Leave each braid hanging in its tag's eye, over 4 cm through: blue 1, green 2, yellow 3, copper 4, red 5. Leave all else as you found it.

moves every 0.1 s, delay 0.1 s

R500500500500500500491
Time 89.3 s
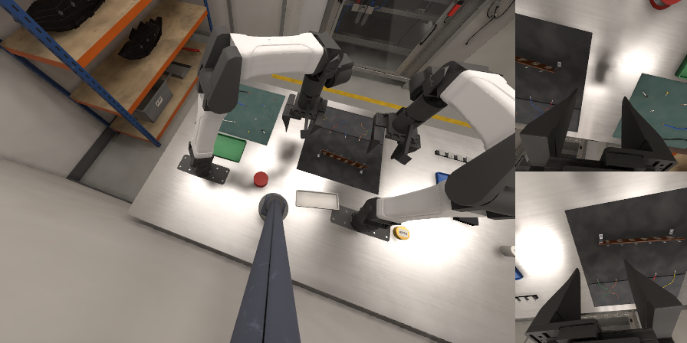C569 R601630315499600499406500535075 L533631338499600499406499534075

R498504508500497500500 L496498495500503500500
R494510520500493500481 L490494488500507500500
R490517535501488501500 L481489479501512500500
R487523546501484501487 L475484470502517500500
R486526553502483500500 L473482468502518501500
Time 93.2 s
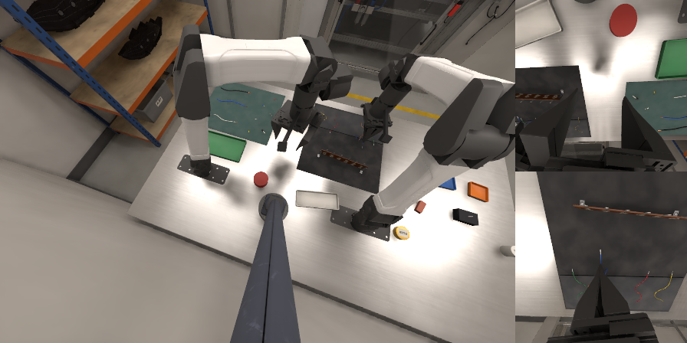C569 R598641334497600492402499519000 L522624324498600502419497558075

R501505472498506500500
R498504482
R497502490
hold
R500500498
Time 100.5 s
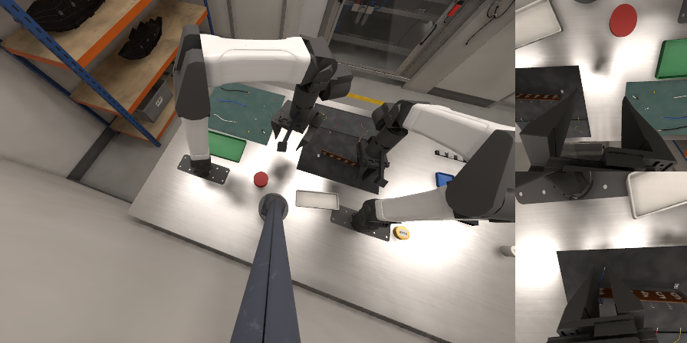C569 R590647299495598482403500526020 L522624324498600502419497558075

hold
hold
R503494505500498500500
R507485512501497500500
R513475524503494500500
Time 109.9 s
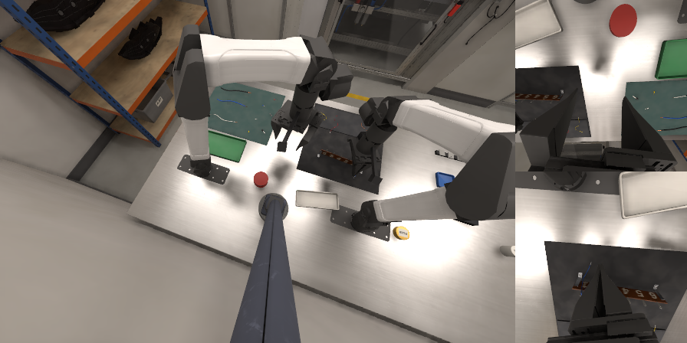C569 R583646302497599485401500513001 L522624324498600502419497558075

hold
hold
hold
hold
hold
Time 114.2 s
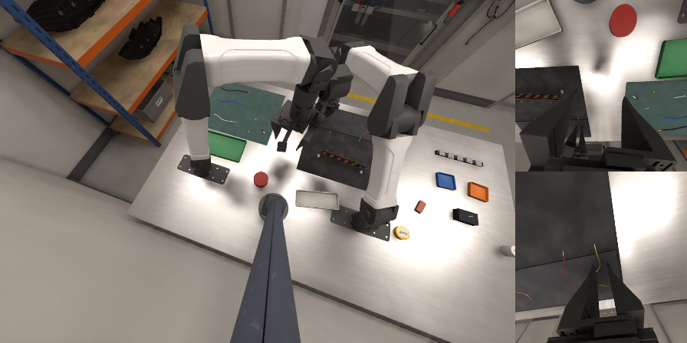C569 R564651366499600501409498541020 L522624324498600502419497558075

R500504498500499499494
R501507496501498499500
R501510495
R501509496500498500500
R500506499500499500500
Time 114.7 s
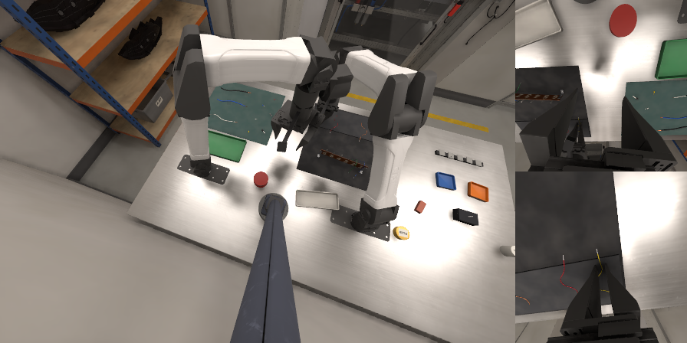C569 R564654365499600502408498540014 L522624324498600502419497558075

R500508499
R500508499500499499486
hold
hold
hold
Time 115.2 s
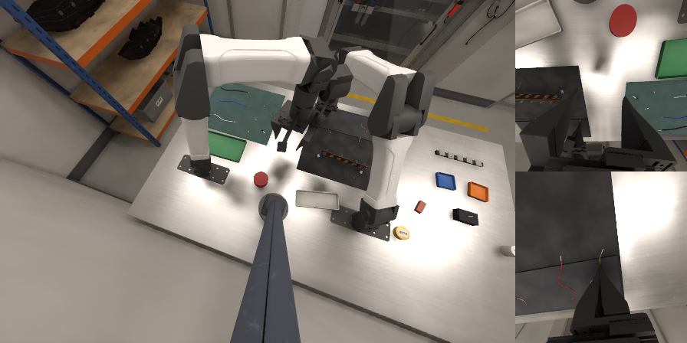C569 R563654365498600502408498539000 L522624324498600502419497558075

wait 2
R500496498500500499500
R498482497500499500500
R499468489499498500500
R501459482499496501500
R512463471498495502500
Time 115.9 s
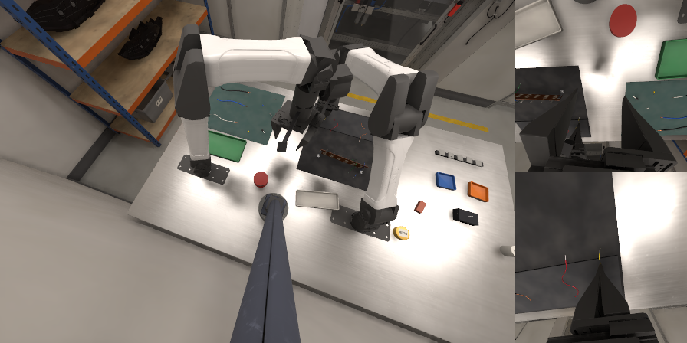C569 R563650363498600500408498538000 L522624324498600502419497558075

R524473463497495502500
R534486457496496501500
R540495456496496501500
R541500457496496501500
R539502458497496500500
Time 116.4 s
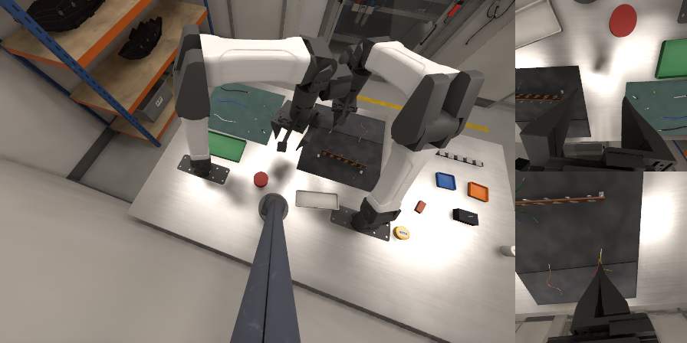C569 R572640350497600496406498533000 L522624324498600502419497558075

R533504459497497500500
R525505460498497501500
R514506466498497501500
R505507473
R499505483
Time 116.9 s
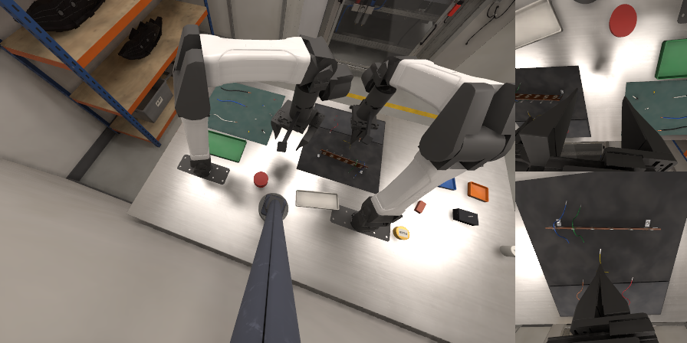C569 R586642331497599490404499528000 L522624324498600502419497558075

R499503490
hold
hold
hold
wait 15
R498500498
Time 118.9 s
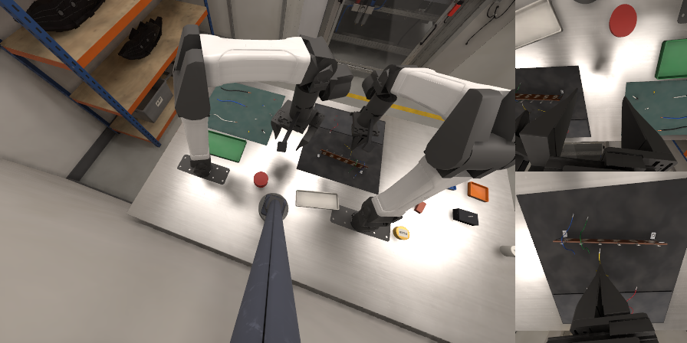C569 R586643327497599490404500527000 L522624324498600502419497558075

R497501497
R497501496
R497500497
R497499497
R497499497
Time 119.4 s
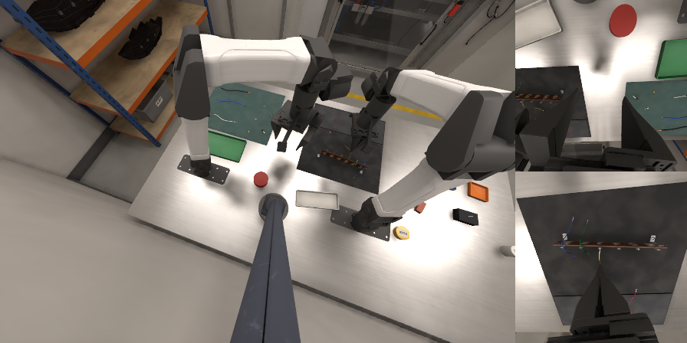C569 R585643325497599490404500527000 L522624324498600502419497558075

hold
hold
R499500500
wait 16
R497500496
R496500492
R495499488500500500500
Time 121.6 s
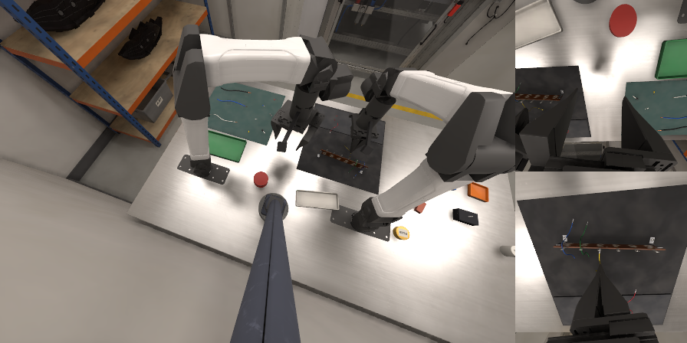C569 R585643325497599490404500527000 L522624324498600502419497558075

R495498488
R495499491
R497500494500500500524
R498500497
hold
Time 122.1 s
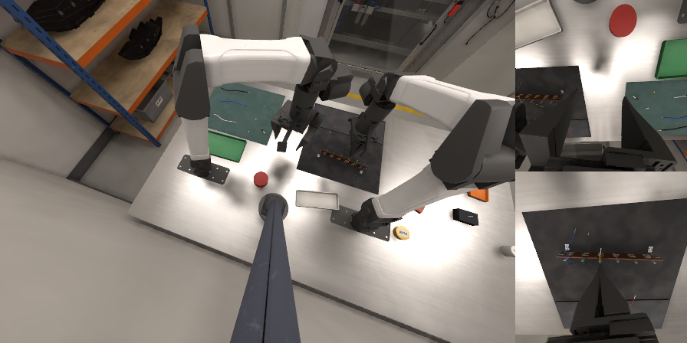C569 R583643320497599489404500527001 L522624324498600502419497558075

hold
hold
hold
hold
hold
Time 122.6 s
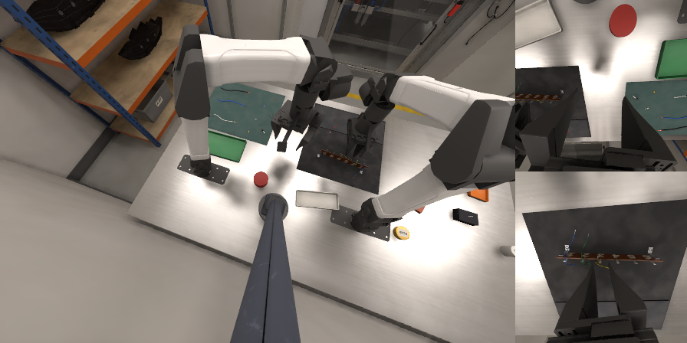C569 R583643320497599489404500527024 L522624324498600502419497558075

hold
R499499498501500500500
R497499491502500500500
R495499483
R495499482502500500500
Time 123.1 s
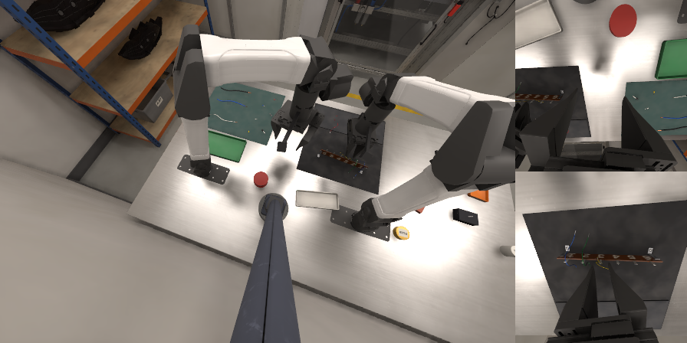C569 R583643320497599490404500527024 L522624324498600502419497558075

R496500486503501500500
hold
hold
hold
R499500499500500500476
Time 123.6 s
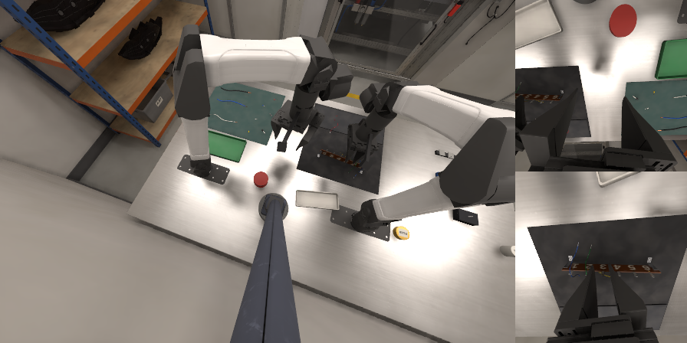C569 R581643314497600493404499527024 L522624324498600502419497558075

hold
R499500500
hold
hold
hold
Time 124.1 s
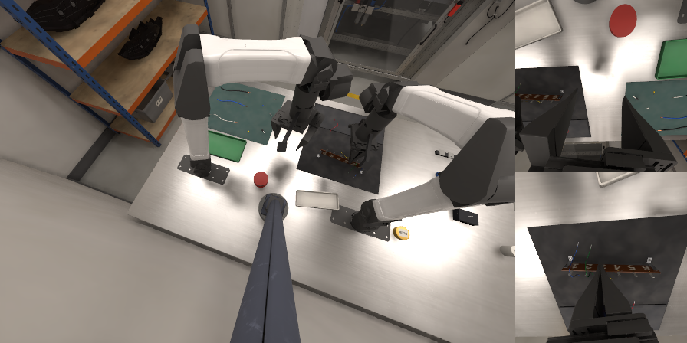C569 R581643314497600492404499527001 L522624324498600502419497558075

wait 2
R497500495
R494501489
R490505482
R488509479
R489511482
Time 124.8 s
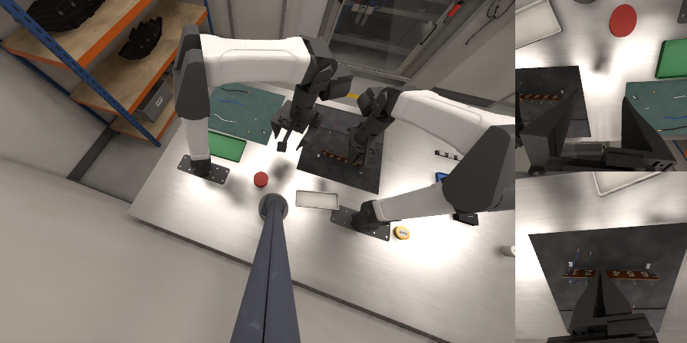C569 R579644310497600492404499527001 L522624324498600502419497558075

R493509488500500500519
R496506494
hold
hold
hold
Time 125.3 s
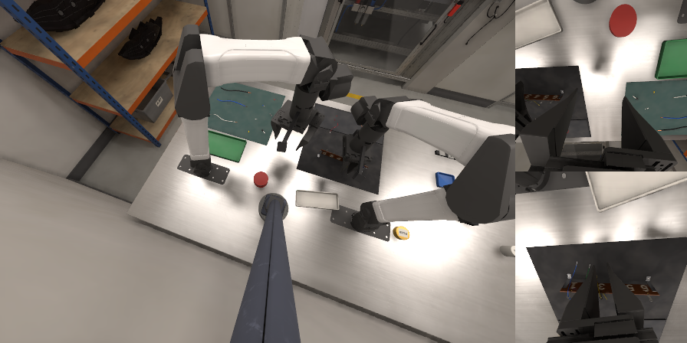C569 R577647306497600492404500527020 L522624324498600502419497558075

hold
hold
hold
hold
hold
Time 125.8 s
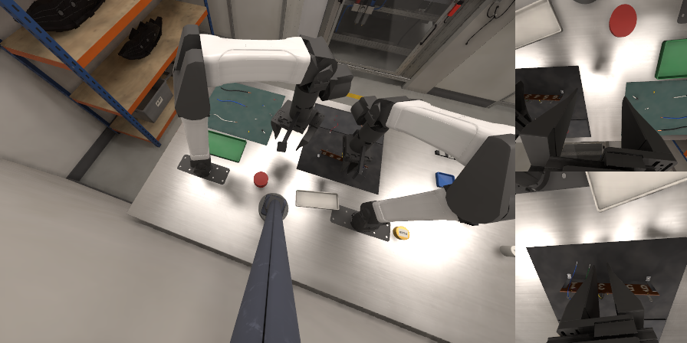C569 R577647306498600492404500527020 L522624324498600502419497558075

hold
hold
R503491505501503500500
R508482511501506500500
R514474523502510499500
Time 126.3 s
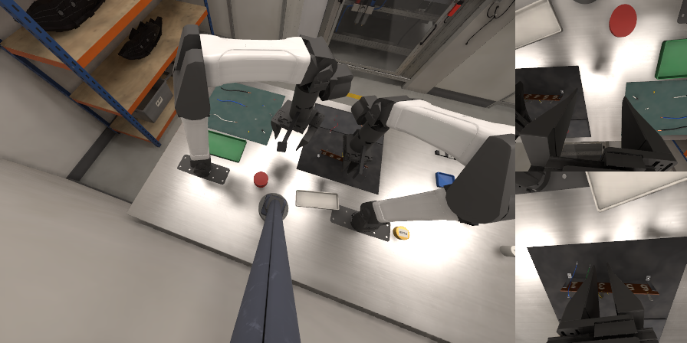C569 R577646306498600492404500528020 L522624324498600502419497558075

R521473533502515499500
R527482541502518499500
R530492544502521499500
R532503544502521499500
R533510543502522498500
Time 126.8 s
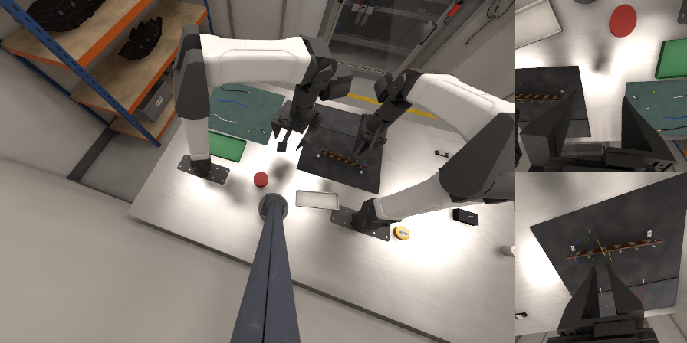C569 R587638322497600496413499550020 L522624324498600502419497558075

R533516544502522498500
R533519545502522499500
R532522546502522499500
R532524545502521499500
R528523539502519499500
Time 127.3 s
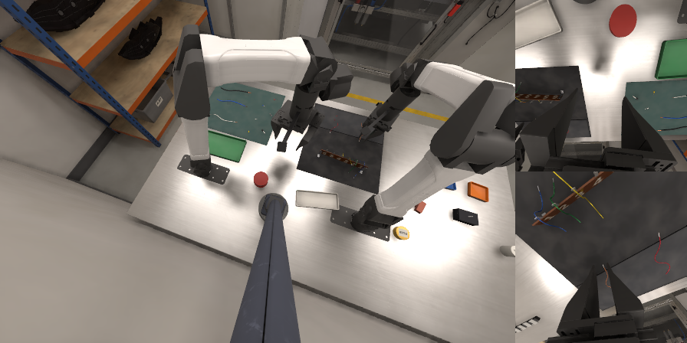C569 R601645341498600500434499575020 L522624324498600502419497558075

R523520531502515499500
R515513520501510499500
hold
R504503504
hold
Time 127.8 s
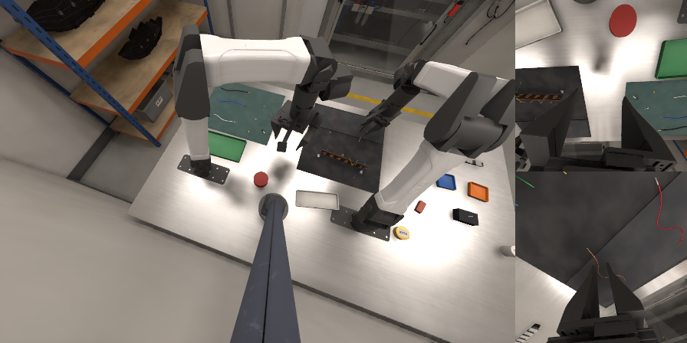C569 R608651351499600502447498585020 L522624324498600502419497558075

R501501501500500500500
R495497494499493500500
R489492487499486500500
R486488482499481501500
R485486481499479501503
R486487482498479501500
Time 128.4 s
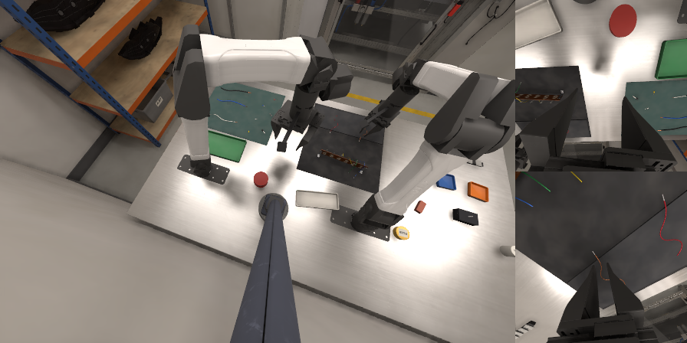C569 R605649348499600501436499577020 L522624324498600502419497558075

R486488483498479501500
R485488482498479501500
R486488481498479501500
R487488480499479501500
R487488480499480501500
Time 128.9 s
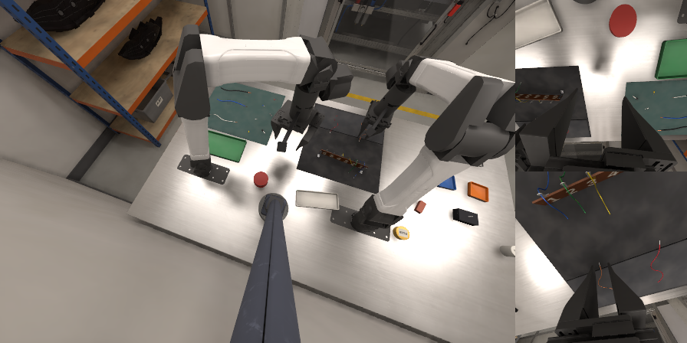C569 R599644340498600498416499554023 L522624324498600502419497558075

R487489480498480501500
R485490479498480501500
R482490475498479501500
R479490468498481501500
R475493461499486501500
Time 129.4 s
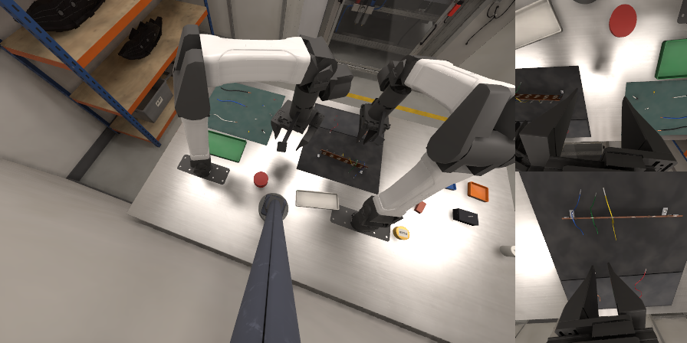C569 R594640333497600495405499530023 L522624324498600502419497558075

R474497455
R477503457
R482508463
R488512474
R493513482
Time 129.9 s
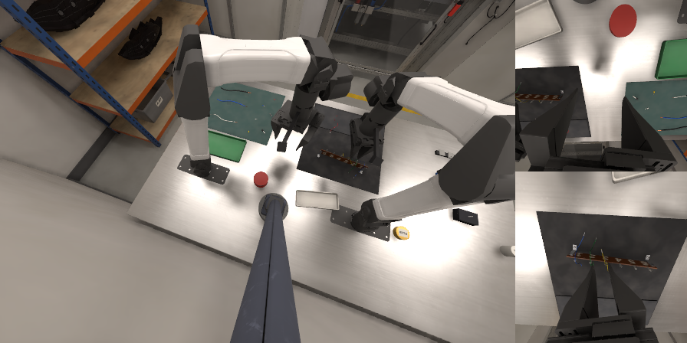C569 R584639316497600493401498515023 L522624324498600502419497558075

R497510491
hold
hold
R498500499500500501477
hold
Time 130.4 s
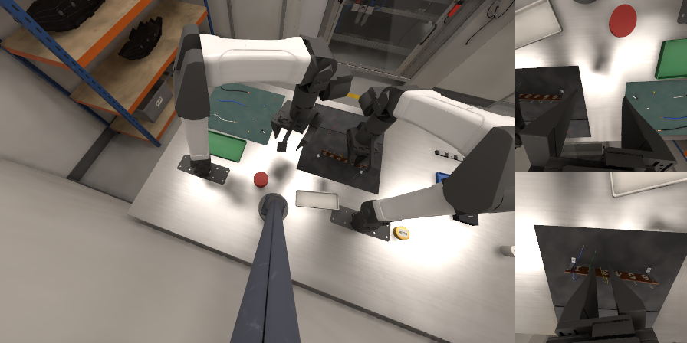C569 R582643311498600492401499515023 L522624324498600502419497558075

R498500500501500500500
R499500500
hold
hold
R495500495
